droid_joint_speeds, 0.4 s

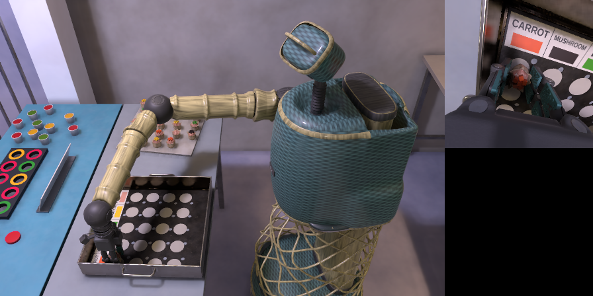R joints 97 7 77 74 100 80 -101, 816 167 43, 0 0 -100, -24 -97 0, 38. Torso joints 547. Base. Camera 530 1080 1261, -10 -75 -65, -98 18 -5

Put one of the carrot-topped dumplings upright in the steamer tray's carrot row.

[-0.02, 0.00, -0.01, 0.00, -0.01, -0.02, 0.00, 0.66, 0.000, 0.000, 0.000, 0.000]
